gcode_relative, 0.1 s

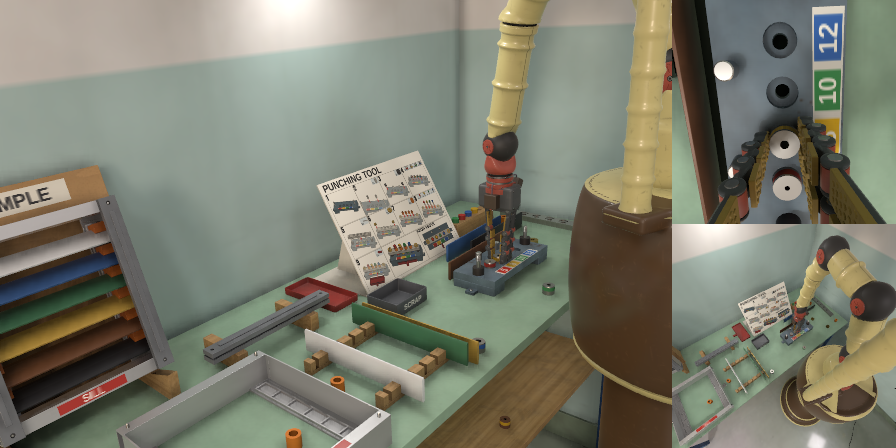R 475 31 882, -1 0 -100, -94 -35 1, 26. Base. Camera -640 997 1483, 86 -40 -33, -44 -89 -7

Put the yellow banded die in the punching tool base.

G91 G1 X0.0 Y0.0 Z0.0 A0.0 B0.0 C0.0 S42.2
